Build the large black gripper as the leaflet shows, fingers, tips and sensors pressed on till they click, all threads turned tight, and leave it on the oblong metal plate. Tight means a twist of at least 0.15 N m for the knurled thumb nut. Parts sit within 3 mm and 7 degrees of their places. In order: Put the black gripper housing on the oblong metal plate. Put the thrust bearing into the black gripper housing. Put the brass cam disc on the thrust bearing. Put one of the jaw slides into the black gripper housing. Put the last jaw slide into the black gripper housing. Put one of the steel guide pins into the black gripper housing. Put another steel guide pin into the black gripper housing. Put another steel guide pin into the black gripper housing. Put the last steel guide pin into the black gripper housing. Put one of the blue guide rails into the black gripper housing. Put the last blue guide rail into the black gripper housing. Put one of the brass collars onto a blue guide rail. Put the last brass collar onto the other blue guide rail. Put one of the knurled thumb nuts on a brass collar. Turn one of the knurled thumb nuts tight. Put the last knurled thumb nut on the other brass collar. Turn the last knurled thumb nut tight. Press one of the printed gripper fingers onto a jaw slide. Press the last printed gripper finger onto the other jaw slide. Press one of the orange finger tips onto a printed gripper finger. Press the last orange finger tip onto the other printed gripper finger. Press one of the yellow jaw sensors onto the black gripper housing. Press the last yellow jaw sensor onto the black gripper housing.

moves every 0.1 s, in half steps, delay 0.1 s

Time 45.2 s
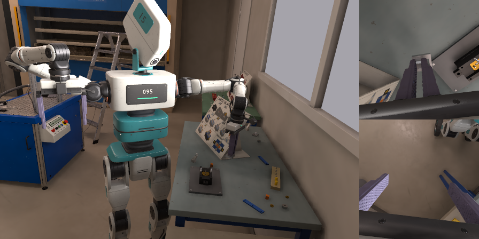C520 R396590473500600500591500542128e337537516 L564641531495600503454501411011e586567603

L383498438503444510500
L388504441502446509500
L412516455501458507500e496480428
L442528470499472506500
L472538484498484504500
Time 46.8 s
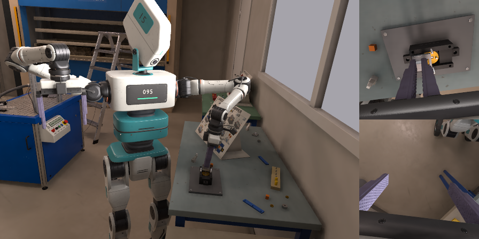C520 R396590473500600500591500542128e337537516 L541652519489599501490500400011e586564579

L502506499
L503506500
L502506499499500496500
L500506500500500490500
L498506501500500487500
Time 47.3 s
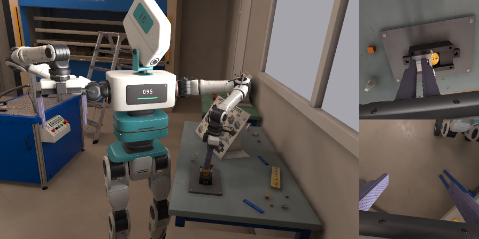C520 R396590473500600500591500542128e337537516 L541654519492600501490500400011e586564577

L497506500498500488500
L499506498497502490500
L500504500499502493500
L498502501500500497500
hold
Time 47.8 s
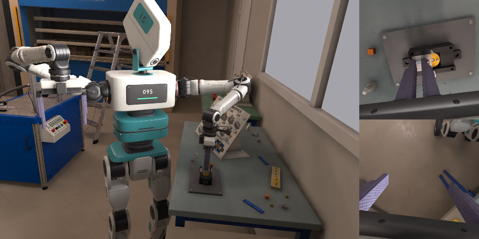C520 R396590473500600500591500542128e337537516 L540655519501600500490500401011e585563574

L500500500
hold
L500500500500500500510
L500500500500500500508
hold
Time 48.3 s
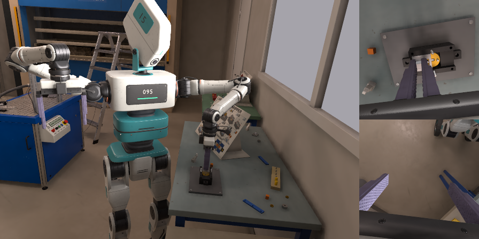C520 R396590473500600500591500542128e337537516 L540655519500600500490500401021e585563574

hold
hold
hold
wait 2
L500486500
L500470500
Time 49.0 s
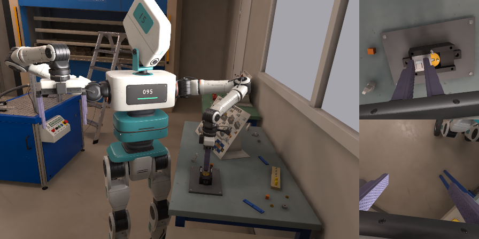C520 R396590473500600500591500542128e337537516 L540653519500600500490500401019e585563574

L504456502
L513452510502496499511
L546464525502488499500e505490555
L578482543500480497500
L601494555500474497500
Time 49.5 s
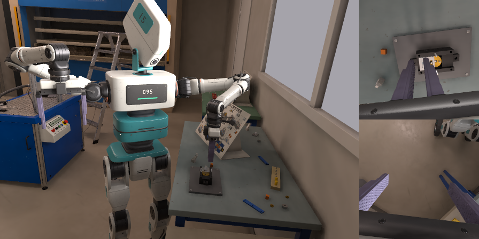C520 R396590473500600500591500542128e336537516 L550644524501600500499500400030e587561587

L610500560502472496500
L614502562502470496500
L614500562501470494500
L614500562501470494500
L614500562503470495500
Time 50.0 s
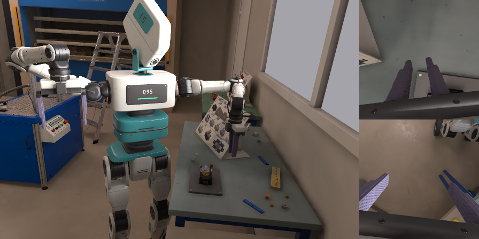C520 R396590473500600500591500542128e336537516 L581644540504600500526499404030e584572615

L615502564503470495500
L616500561503470495500
L616502561503470495500
L615508564503470495500
L615520564503470495500
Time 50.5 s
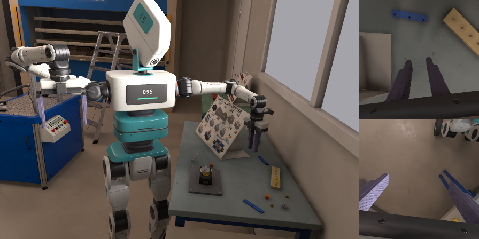C520 R396590473500600500591500542128e336537516 L615646559506600505555501416030e580576624

L612532559503472495500
L592532547503478495500
L566526534503484495500
L534514516
L513504503500498497500
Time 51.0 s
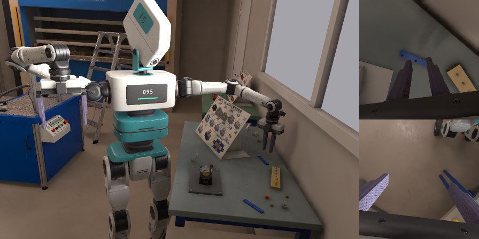C520 R397590473500600500591500542128e337537516 L633652569507599508567501426030e581575622

hold
hold
hold
hold
B496500505
B484500519
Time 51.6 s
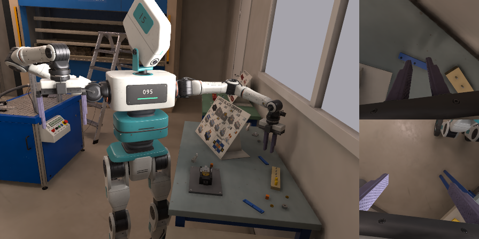C520 R397590473500600500591500542128e337537516 L633652569507599508567501426030e581575623

L498500504 B470499537
R500496507 L497498510 B460498549
B459498550
L500498500499500498500 B466499541
B481500524
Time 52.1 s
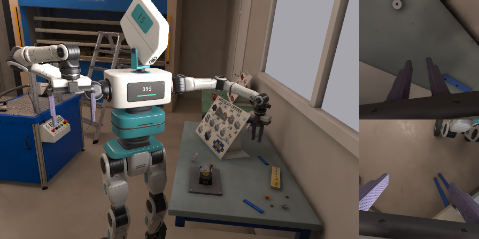C520 R404590482500600500583500556128e339536515 L623652613506599508578500437030e562575660

L502502495
R502504495 L504502491
hold
hold
hold
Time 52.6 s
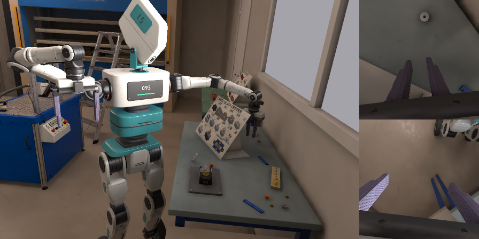C520 R406590482500600500582500558128e339537514 L621652619507599509579500439030e561575662

hold
R499500498
hold
hold
hold
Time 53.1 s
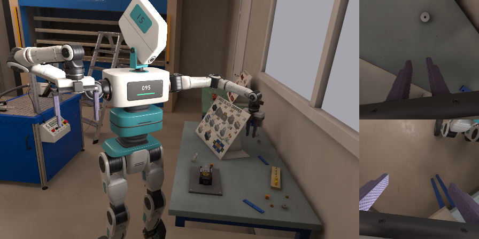C520 R405590483500600500582500558128e339537515 L621652619507599509579500439030e561575662

L511500519502500499500
L522500545505500497500
L538500575508500493500
L550500596510500492500
L555498605510500492500
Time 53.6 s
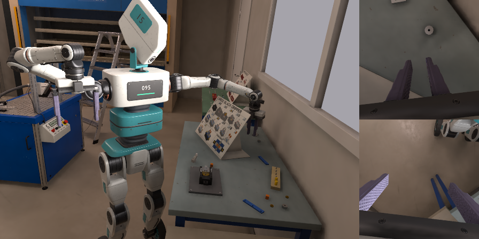C520 R405590483500600500582500558128e339537515 L628652631510599513579500439030e559576664

L556500606511500492500
L556508606513500491500
L553516601511500492500
L544526581510500492500
L532532555508500493500
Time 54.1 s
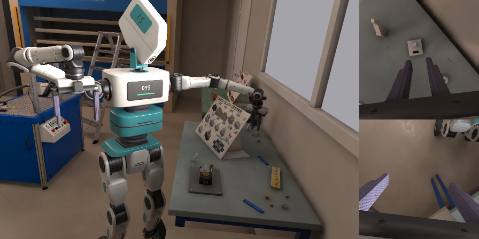C520 R405590483500600500582500558128e339537515 L643654660516596522580501439030e561575662

L517520527
L506506506
hold
hold
L501514502
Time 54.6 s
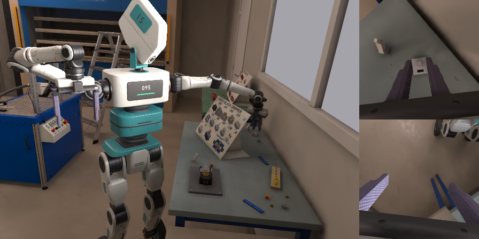C520 R405590483500600500582500558128e339537515 L646658665518595525580501439030e562575661

L501526502500502500500
L499530503
L500526500
L500516500
hold
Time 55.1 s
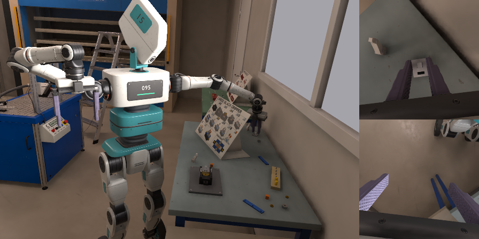C520 R405590483500600500582500558128e339537515 L646664665518595525579501439030e563576659

hold
L500500500499500498470
hold
L500500500
hold
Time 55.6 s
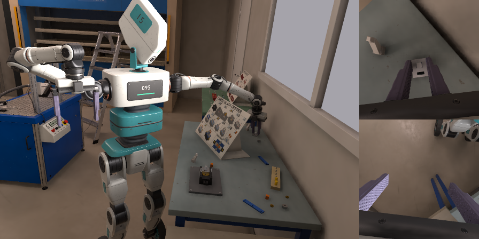C520 R405590483500600500582500558128e339537515 L646664665519595524579500439030e563576659

hold
hold
hold
hold
L498478496
L497452486501504502500
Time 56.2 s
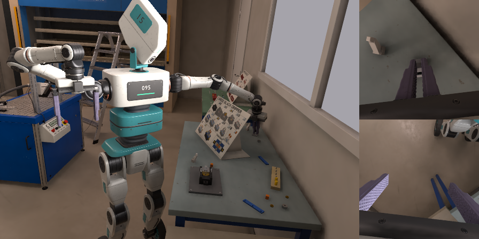C520 R405590483500600500582500558128e339537515 L646663665519595524579500439011e562576660

L490426453500518500500
L485408417499532498500
L482408391499542498500
L478426375498546501500
L480460367498548501500
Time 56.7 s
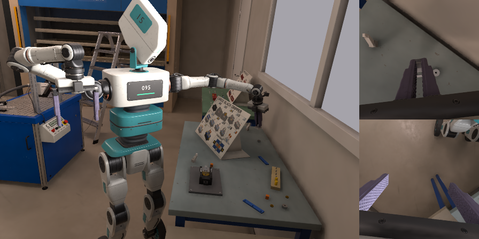C520 R405590483500600500582500558128e339537515 L641641642527595517557499418011e557575667

L484488365498550501500
L485500364497550499500
L486500366497548499500
L488500365496548502500
L489500367496548502500
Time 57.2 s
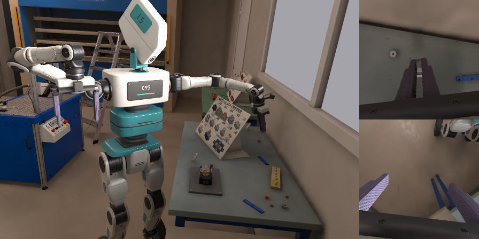C520 R405590483500600500582500558128e339537515 L637639605531595502514497401011e564573657

Re500500500 L489500367497548499500e529482445
L485500367497546499500
L481496369496546500500
L471502372496546502500
L460500376496546500500
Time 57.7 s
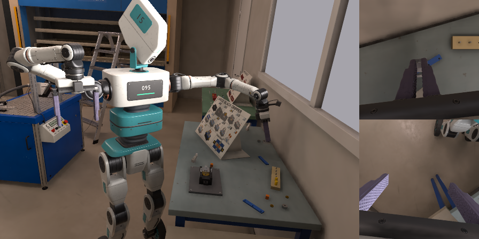C520 R405590483500600500582500558128e339537515 L632639569527595486470495405011e571569640

L446498379496546500500
L430498388498546501500e508490452
L418498396498544501500e507490455
L408500407496544502500e505496463
L399502416496544502500e503498469
